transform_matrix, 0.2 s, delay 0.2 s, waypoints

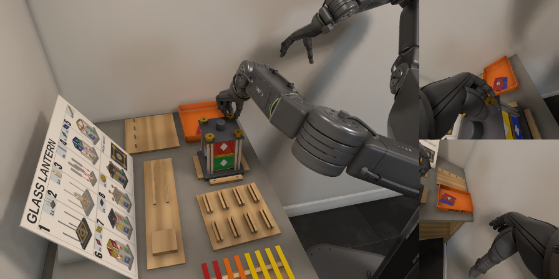R 399 -309 251, 0 1 -100, 95 -32 0, 81, tips 13 -10 103, 18 89 104, 3 90 105, -11 90 102, -24 88 86. L 568 -63 161, 0 0 -100, -73 68 0, 15, tips 16 -27 104, 21 -53 104, 4 -57 105, -9 -36 47, -18 -35 42. Base. Camera 450 691 695, 19 -75 -64, -97 -23 -1
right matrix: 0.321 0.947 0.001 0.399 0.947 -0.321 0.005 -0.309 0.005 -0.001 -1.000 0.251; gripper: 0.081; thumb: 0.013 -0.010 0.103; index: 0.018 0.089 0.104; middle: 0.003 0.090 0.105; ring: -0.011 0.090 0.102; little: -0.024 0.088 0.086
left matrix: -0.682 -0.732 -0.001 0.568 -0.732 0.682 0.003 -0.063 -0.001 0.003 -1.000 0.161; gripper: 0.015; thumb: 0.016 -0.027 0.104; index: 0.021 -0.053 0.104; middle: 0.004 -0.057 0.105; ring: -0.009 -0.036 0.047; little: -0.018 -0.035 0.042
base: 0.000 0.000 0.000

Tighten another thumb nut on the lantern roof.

right matrix: 0.322 0.947 0.000 0.400 0.947 -0.322 0.005 -0.309 0.005 -0.002 -1.000 0.250
left matrix: -0.696 -0.718 -0.002 0.569 -0.718 0.696 0.001 -0.063 0.000 0.002 -1.000 0.161; gripper: 0.001; thumb: 0.009 -0.051 0.093; index: 0.019 -0.044 0.101; middle: 0.005 -0.045 0.100; ring: -0.009 -0.035 0.047; little: -0.018 -0.034 0.043
